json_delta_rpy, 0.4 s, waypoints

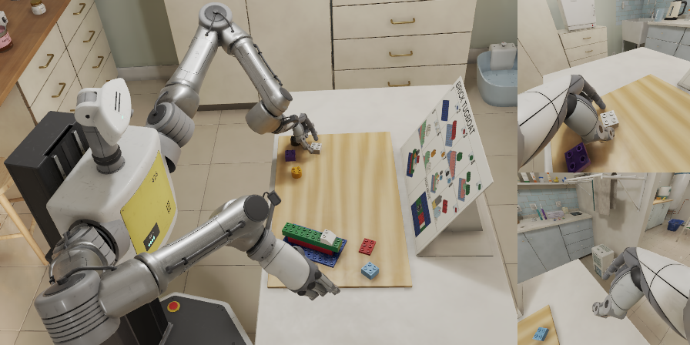R 602 -151 251, 37 43 -82, 76 -65 0, 33, tips 13 17 134, 16 85 135, 7 47 80, -11 43 71. L 414 496 40, 50 1 -87, 0 -100 0, 26, tips 14 -21 134, 16 -79 136, 7 -47 80, -11 -44 71. Camera 791 -843 1216, -29 68 -68, 95 29 -11

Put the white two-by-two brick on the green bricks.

{"right": {"position": {"x": -1.3, "y": 0.2, "z": 0.7}, "thumb": {"thumb_x": 0.3, "thumb_y": 0.0, "thumb_z": 0.0}, "index": {"index_x": 0.0, "index_y": 0.1, "index_z": 0.0}, "middle": {"middle_x": 0.0, "middle_y": 0.3, "middle_z": -0.3}, "ring": {"ring_x": 0.0, "ring_y": 0.0, "ring_z": 0.1}}, "left": {"position": {"x": 5.5, "y": -0.1, "z": -11.1}, "grip": 0.14, "thumb": {"thumb_x": 1.4, "thumb_y": -7.7, "thumb_z": 0.0}, "index": {"index_x": 0.1, "index_y": 10.0, "index_z": 0.1}, "middle": {"middle_x": 0.0, "middle_y": 0.0, "middle_z": 0.1}, "ring": {"ring_x": 0.0, "ring_y": -0.4, "ring_z": -0.6}}}
